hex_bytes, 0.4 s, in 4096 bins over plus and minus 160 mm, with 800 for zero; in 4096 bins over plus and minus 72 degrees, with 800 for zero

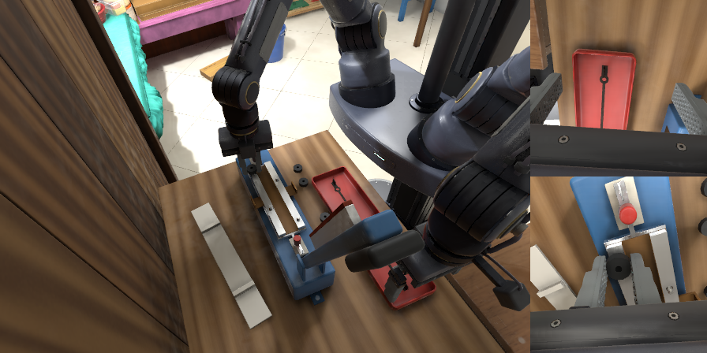R -90 562 506, 0 100 0, 99 0 14, 23. L 207 534 207, 0 100 0, -94 0 -35, 110. Base. Camera 666, -8 76 64, 99 10 0

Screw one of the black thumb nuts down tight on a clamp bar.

7F98018127F58044EFA7D800800800800800800000800800800
